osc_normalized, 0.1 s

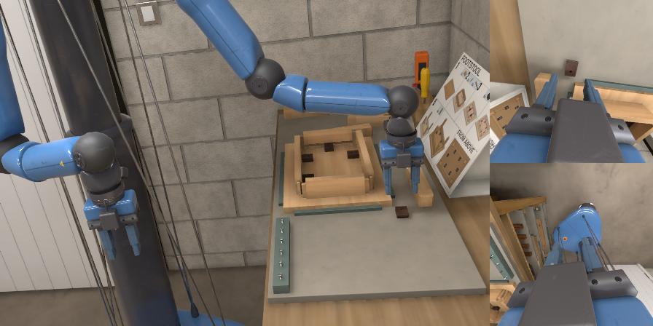R 307 -139 165, 0 1 -100, -50 -87 -1, 40. L 484 504 96, -1 1 -100, -68 -73 0, 52. Base. Camera 1193 -374 753, -76 48 -44, 58 80 -13

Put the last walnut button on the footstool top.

[0.000, 0.000, 0.000, 0.000, 0.000, 0.000, 0.15, 0.000, 0.000, 0.000, 0.000, 0.000, 0.000, -0.11, -0.003, 0.007, 0.002]
